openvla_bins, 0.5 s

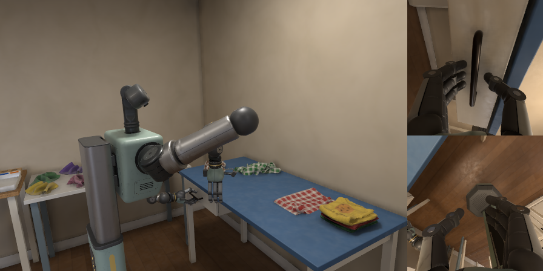R 61 285 1244, 5 98 20, -16 21 -97, 41, tips 0 -30 145, 23 28 147, 0 29 147, -23 29 147. L -64 432 1914, 88 3 47, 10 -99 -13, 33, tips 0 26 145, 23 -24 147, 0 -25 147, -23 -24 147. Base. Camera 1559, -5 -98 -21

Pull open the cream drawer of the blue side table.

128 128 128 128 128 128 83 128 128 128 128 128 128 128 128 128 128 128 128 132 128 130 128 128 128 56 128 125 127 128 130 128 128 131 127 128 130 127 128 128 128
